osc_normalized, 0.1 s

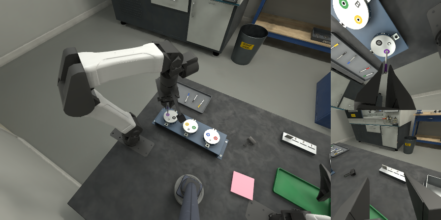R 283 -368 128, 80 53 -27, 58 -80 14, 75. L 218 210 118, 18 17 -97, -67 74 1, 14. Camera -99 36 633, 48 28 -83, 51 -86 0

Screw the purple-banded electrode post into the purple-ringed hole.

[0.000, 0.000, 0.000, 0.000, 0.000, 0.000, -1.00, 0.000, 0.000, -0.001, 0.001, -0.002, 0.327, 0.63]
